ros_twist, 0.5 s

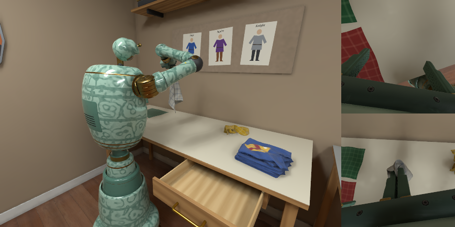R 493 -54 1266, 70 10 -71, 25 -96 12, 2. L 429 215 1008, 9 -20 -98, -47 -87 13, 108. Base. Camera -503 -886 1320, 72 63 -29, 65 -76 -1

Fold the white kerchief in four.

right_twist: {linear: {x: 0.000, y: 0.000, z: 0.000}, angular: {x: 0.00, y: 0.00, z: 0.00}}
right_gripper: {position: 0.003}
left_twist: {linear: {x: 0.025, y: -0.048, z: -0.002}, angular: {x: -0.34, y: -0.25, z: -0.42}}
left_gripper: {position: 0.108}
cmd_vel: {linear: {x: 0.000, y: 0.000}, angular: {z: 0.000}}
